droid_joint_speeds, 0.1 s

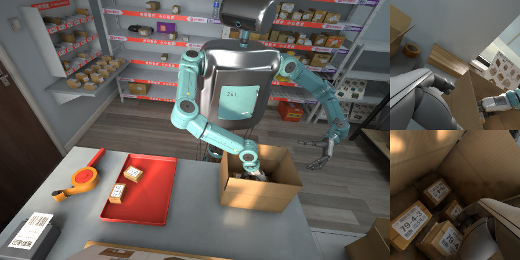R joints 78 16 -102 81 76 -48 -9, 464 -14 92, 4 -26 -96, 24 94 -24, 58, tips 15 9 124, 21 82 125, 4 82 126. L joints 7 66 -22 103 129 -39 17, 413 238 228, -14 -96 -26, -96 6 27, 96, tips 15 12 123, 21 -106 124, 4 -106 126. Torso joints 459. Base. Camera 864 -359 797, -74 15 -66, 14 99 6

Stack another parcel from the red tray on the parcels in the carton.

[0.00, 0.00, 0.00, 0.00, 0.00, 0.00, 0.00, 0.34, -0.001, 0.017, 0.000, 0.000, 0.000, 0.000, 0.000, 0.000, 0.000, 0.00, 0.00, 0.00, 0.00, 0.00, 0.00, 0.00, 0.00, 0.000, 0.000, 0.000, 0.000, 0.000, 0.000, 0.000, 0.000, 0.000, 0.000, 0.000, 0.000, 0.00]
